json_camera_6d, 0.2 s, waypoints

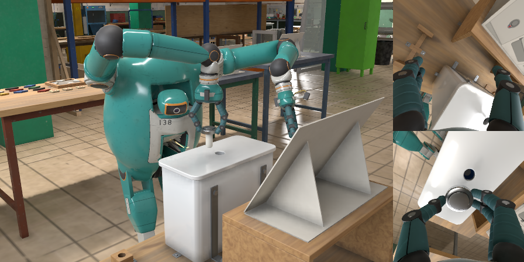R 40 -10 1321, 1 96 29, 98 5 -18, 44, tips 0 -31 145, 12 30 146, -12 31 147. L 340 5 1434, 18 98 -11, -25 -6 -97, 126, tips 0 75 145, 12 -74 147, -12 -74 147. Base. Camera 774, -2 -96 -29
{"right": {"position": [0.040, -0.010, 1.321], "rotation": [0.189, -0.289, 0.939, 0.982, 0.049, -0.182], "gripper": 0.044, "thumb": [0.000, -0.031, 0.145], "index": [0.012, 0.030, 0.146], "middle": [-0.012, 0.031, 0.147]}, "left": {"position": [0.340, 0.005, 1.434], "rotation": [0.950, -0.202, -0.236, -0.253, -0.062, -0.965], "gripper": 0.126, "thumb": [0.000, 0.075, 0.145], "index": [0.012, -0.074, 0.147], "middle": [-0.012, -0.074, 0.147]}, "base": [0.000, 0.000, 0.000]}

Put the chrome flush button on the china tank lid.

{"right": {"position": [0.076, 0.001, 1.347], "rotation": [0.094, -0.295, 0.951, 0.996, 0.014, -0.094], "gripper": 0.030, "thumb": [0.000, -0.012, 0.139], "index": [0.012, 0.015, 0.142], "middle": [-0.012, 0.015, 0.143]}, "left": {"position": [0.339, 0.005, 1.435], "rotation": [0.951, -0.202, -0.236, -0.253, -0.063, -0.965], "gripper": 0.126, "thumb": [0.000, 0.075, 0.145], "index": [0.012, -0.074, 0.147], "middle": [-0.012, -0.074, 0.147]}, "base": [0.000, 0.000, 0.000]}
